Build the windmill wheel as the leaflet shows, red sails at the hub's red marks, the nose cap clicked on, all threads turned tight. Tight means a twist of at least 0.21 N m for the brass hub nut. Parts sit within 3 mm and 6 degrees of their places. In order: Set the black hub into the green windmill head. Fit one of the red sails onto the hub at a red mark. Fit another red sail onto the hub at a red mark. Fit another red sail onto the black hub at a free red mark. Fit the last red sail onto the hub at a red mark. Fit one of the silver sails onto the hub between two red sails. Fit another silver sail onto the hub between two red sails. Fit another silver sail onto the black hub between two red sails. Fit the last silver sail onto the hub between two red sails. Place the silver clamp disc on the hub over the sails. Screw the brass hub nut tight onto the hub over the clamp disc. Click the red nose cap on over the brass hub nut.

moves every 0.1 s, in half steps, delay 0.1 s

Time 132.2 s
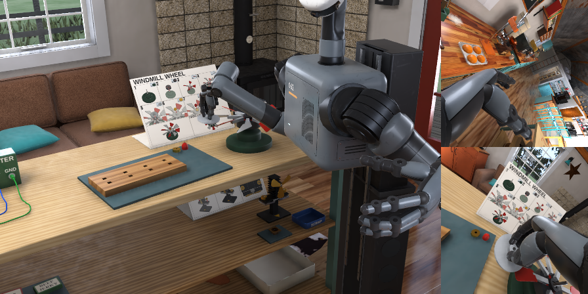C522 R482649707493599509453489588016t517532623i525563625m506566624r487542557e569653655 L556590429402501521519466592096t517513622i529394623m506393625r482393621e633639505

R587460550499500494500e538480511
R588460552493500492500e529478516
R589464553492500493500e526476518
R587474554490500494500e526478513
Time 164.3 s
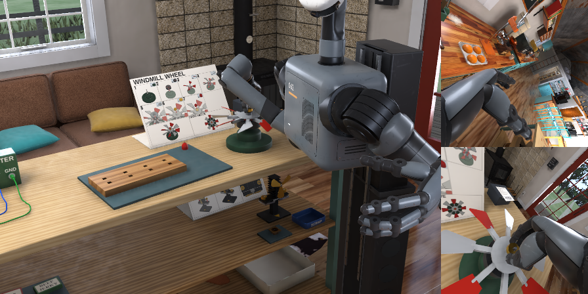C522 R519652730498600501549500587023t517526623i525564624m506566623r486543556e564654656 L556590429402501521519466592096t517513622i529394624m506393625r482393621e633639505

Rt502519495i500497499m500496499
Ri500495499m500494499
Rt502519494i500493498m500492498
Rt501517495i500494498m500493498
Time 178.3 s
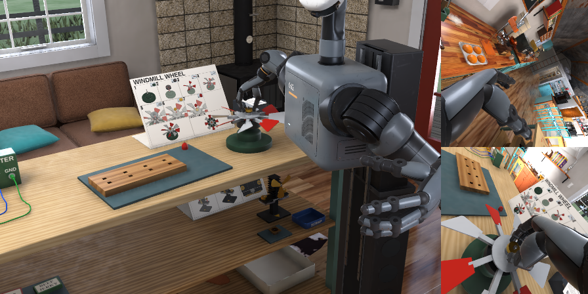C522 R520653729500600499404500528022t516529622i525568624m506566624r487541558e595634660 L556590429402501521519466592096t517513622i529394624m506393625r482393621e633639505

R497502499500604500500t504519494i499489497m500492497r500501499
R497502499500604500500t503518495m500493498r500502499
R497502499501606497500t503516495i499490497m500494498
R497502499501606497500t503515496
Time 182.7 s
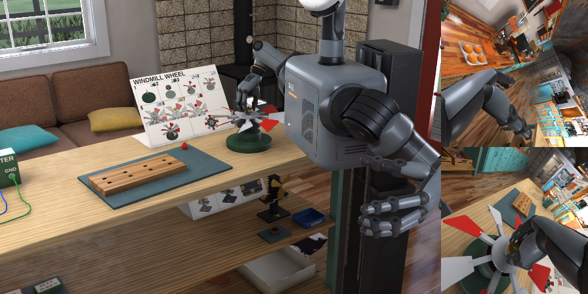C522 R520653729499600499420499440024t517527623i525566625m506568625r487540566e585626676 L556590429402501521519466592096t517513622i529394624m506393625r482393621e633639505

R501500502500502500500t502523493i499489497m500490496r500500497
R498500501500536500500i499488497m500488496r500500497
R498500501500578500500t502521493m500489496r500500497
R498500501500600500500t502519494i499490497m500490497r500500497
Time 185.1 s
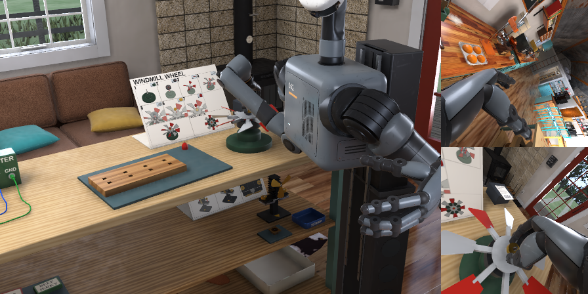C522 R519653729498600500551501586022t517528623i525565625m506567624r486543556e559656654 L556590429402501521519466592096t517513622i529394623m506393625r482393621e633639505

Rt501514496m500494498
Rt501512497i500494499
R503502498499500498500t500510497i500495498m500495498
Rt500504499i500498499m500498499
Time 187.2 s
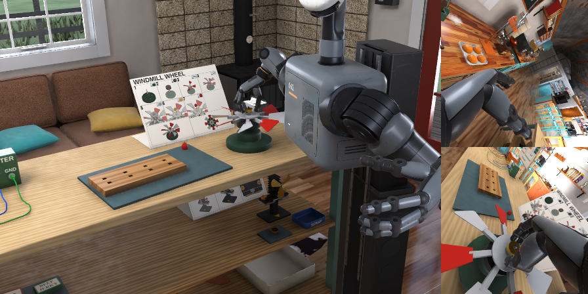C522 R520654729500600499400500497037t517520624i526573624m506574624r487540567e584639665 L556590429402501521519466592096t517513622i529394623m506393625r482393621e633639505

R500496500499430503500t500502500i500498500m500497500r500499500e501430552
R500498500500472500500t500506499i500496499m500497499r500500499
Rt500509498i500495499m500496499r500500497
Rm500496499
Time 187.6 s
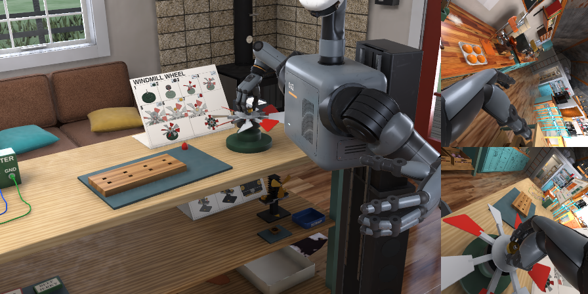C522 R520653730499600499420499439028t517526623i526570624m506570624r487540566e585625676 L556590429402501521519467592096t517513622i529394624m506393625r482393621e633639505

Rt502518495i499491498m500492498r500500497
R499498498500504500500t504528490i499486496m500488496r500500497
R499498498500536500500t504528489i499485496
R499500498500578500500t504529489i499484496m500487496r500500497
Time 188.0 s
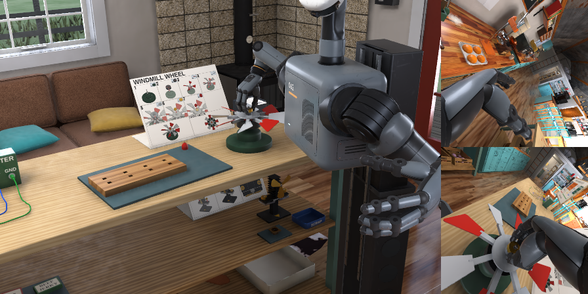C522 R521653730499600499420499440023t516529623i525568624m506568623r487540562e585625676 L556590429402501521519467592096t517513622i529394624m506393625r482393621e633639505

R498500497500600500500t504529489r500501497
R498500497500604500500t504528490
R497500499500604500500t505526491i499486496m500489496r500501498
R497502499500604500500t505523492i499487496m500490496r500501498
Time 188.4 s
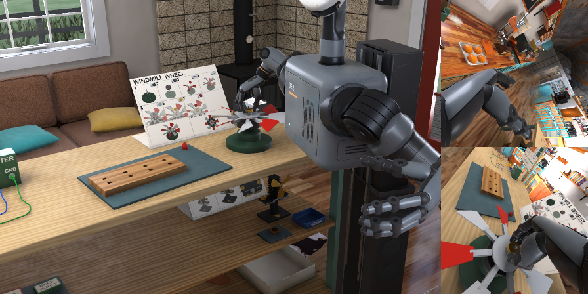C522 R521653729500600499400500493022t516529623i525568624m506567624r487541559e594632663 L556590428402501521519466592096t517513622i529394624m506393625r482393621e633639505

R497502499500606500500t504520493i499489497m500492497e499542448
R497500499500604500500t503518495i499490498m500493498r500501499
R496500500500604500500t503517495
R496502500502606499500t503516495i499491498m500494498e448542493
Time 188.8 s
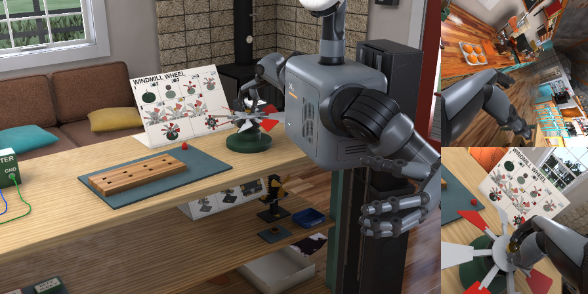C522 R520653729499600499431500573023t516529623i525568624m506567624r487542556e594641652 L556590428402501521519466592096t517513622i529394624m506393625r482393621e633639505

R498502501501606497500t503516495
R498502501499604498500i499492498m500495498
R498500501499582498500i499491498m500494498
R498500501499552498500t503518495m500493498
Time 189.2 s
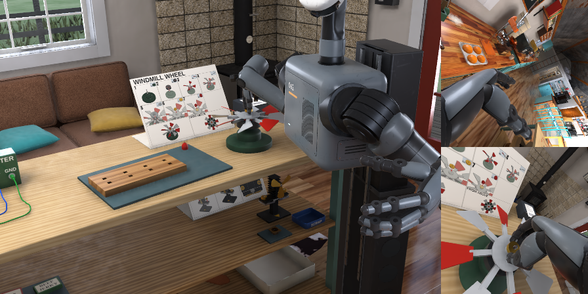C522 R520653729499600500503500600023t517528623i525568625m506567624r486543556e581649653 L556590428402501521519466592096t517513622i529394624m506393625r482393621e633639505

R498500501499536498500i499490497
R500500500499534498500t504519494
R500500500499534498500t504514496i499493498m500495498
R500498504499532498500t503512497m500496498e431524495
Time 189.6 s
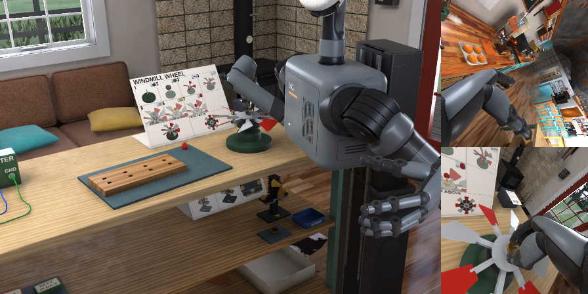C522 R519653729499600500536500593023t516528623i525568624m506567624r486543556e572651656 L556590429402501521519466592096t517513622i529394623m506393625r482393621e633639505

R499500503499526498500t501506498i500497499m500498499e409536477
Rt499501500i500501500m500500501
R500500500499478498500t500499500i500502500m500501500
R502500499500434500500i500502500m500502500
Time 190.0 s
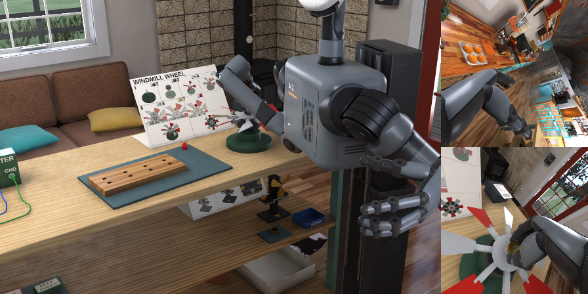C522 R519653729499600500552501585024t516527623i525568624m506568624r486543556e559656654 L556590428402501521519466592096t517513622i529394623m506393625r482393621e633639505

R502500499500406500500t500498500i500502500m500502500
R502500499500396500500t500498500i500503500m500503500
R502500499500394500500t500495500i500503500m500503500r500499504
R503500501501394502500t500495500m500503500r500498506
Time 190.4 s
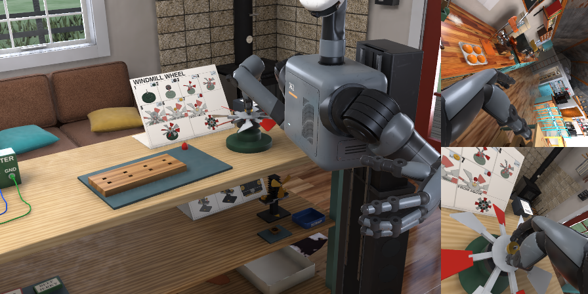C522 R520654729500600499494501600030t516524623i526571624m506570624r486543556e573654649 L556590428402501521519466592096t517513622i529394624m506393625r482393621e633639505

R503500501499394503500r500498508
R503500501499394503500t500498500
R503498501499394503500r500500504
R503498501501394502500e519456551
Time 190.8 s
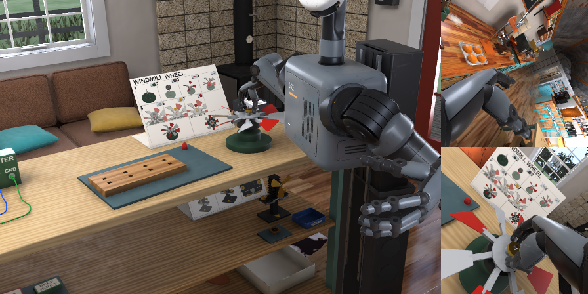C522 R520654729500600499425501566037t516520623i526573624m506573624r487540564e585647651 L556590429402501521519466592096t517513622i529394624m506393625r482393621e633639505

R501498502501394502500r500500502
R501498502499394503500
R502498503498394501500t500501500
R501498502498394501500t501508499i500497499m500497499r500500499e481430577
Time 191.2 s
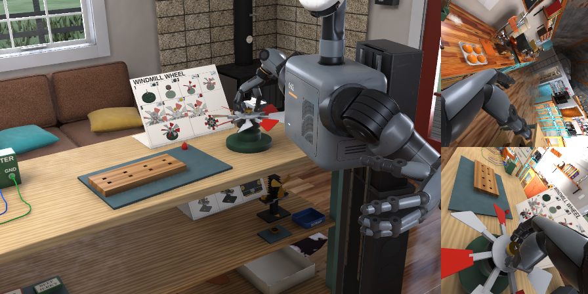C522 R520654729500600500400500493037t516520623i526573624m506573624r487540567e587637664 L556590429402501521519466592096t517513622i529394624m506393625r482393621e633639505

R500498500498418501500t500502500i500499500m500498500r500499500e492430559
R500498500498460501500t501506499i500497500m500497500r500500499
Rt501514497i499493499m500493498r500500498
Rt500499500i500501500m500500501r500501500
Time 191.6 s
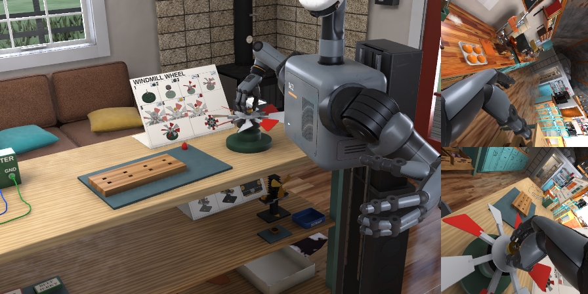C522 R520653729499600499420499440031t517524623i526572624m506571624r487540566e585625676 L556590429402501521519467592096t517513622i529394624m506393625r482393621e633639505

Rt500505500i500498500m500498500r500500499
Rt502517496i499493499m500492498r500500498
Rt503529489i499486496m500486494r500500497
Rt503528489r500500497
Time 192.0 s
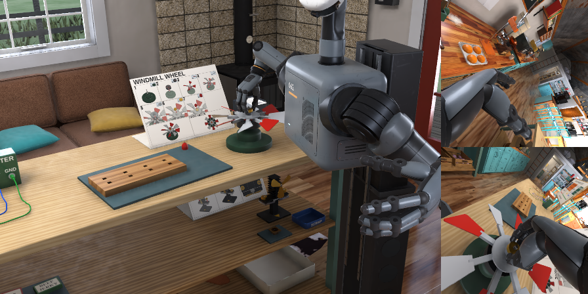C522 R520653729499600499420499439026t517527623i526569624m506569624r487540565e585625676 L556590429402501521519466592096t517513622i529394624m506393625r482393621e633639505

R499500498500524500500t503529489i499486496m500484494r500500497
R497500499502566499500t503527490r500500497
R497500499502596499500i499487497m500485495r500500497
R497500499500604500500t503525491i499489497m500486496r500501497
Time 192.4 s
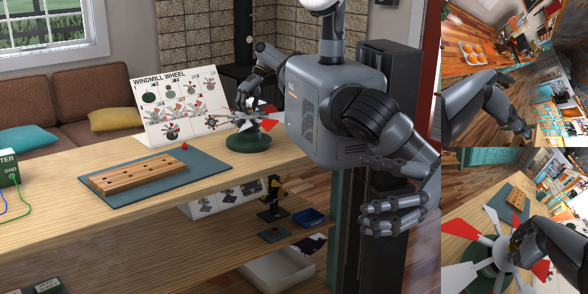C522 R521653729500600499409499459021t517529623i525566624m506568624r487540561e588628672 L556590429402501521519466592096t517513622i529394624m506393625r482393621e633639505

R498502501500604500500t502523492i499491497m500488496
R498502501500604500500t502520493i499492498m500489496r500501498
R498502501500606500500t501518494i499493498m500490496r500501499e503542443
R498502501500606500500t501516495i500494499m500491497r500501499
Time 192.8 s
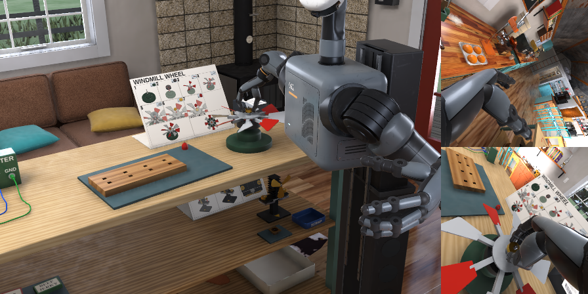C522 R520653729500600499406500535022t517529623i525566624m506568624r487541558e595636658 L556590428402501521519466592096t517513622i529394624m506393625r482393621e633639505

R498502501500606500500r500501499
R498502501500604500500t501515496
R498502501499604498500
R499502503499606498500t502516495
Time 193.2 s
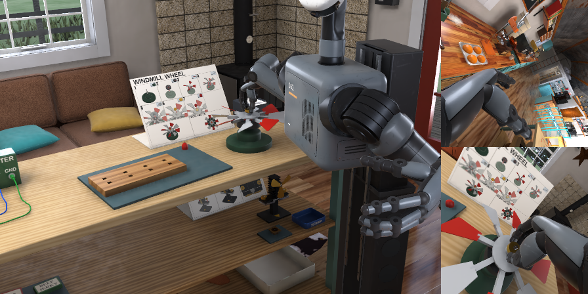C522 R520653729499600499459500591022t517529623i525567624m506568624r486543556e590645651 L556590428402501521519466592096t517513622i529394624m506393625r482393621e633639505

R499502503499588498500
R500502500501556497500
R502502499499534498500
R503502501499526498500
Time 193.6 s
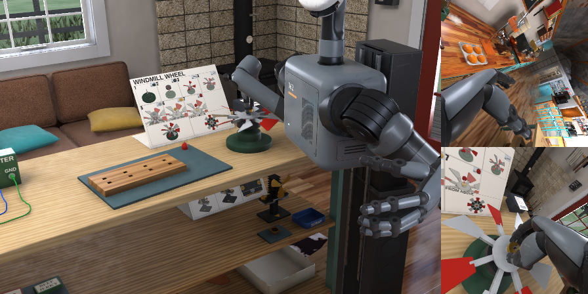C522 R519653729499600501520500598022t517529623i525567624m506568624r486543556e577650655 L556590429402501521519466592096t517513622i529394624m506393625r482393621e633639505

R501502502499524498500
R502502499497524499500t501518495i499493498
R502502499497524499500m500490497
R501498506500526500500e438524491
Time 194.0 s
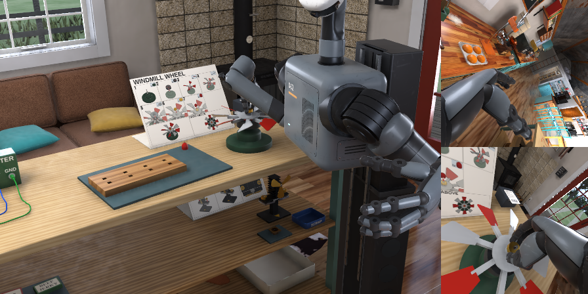C522 R519653729499600500538500593022t517529623i525567624m506568624r486543556e571651657 L556590429402501521519466592096t517513622i529394624m506393625r482393621e633639505

R502500503500524500500e385544461
R502502499499514498500t502518494m500492497e408534462
Rt502517495i500496499
Rt502515496m500492497
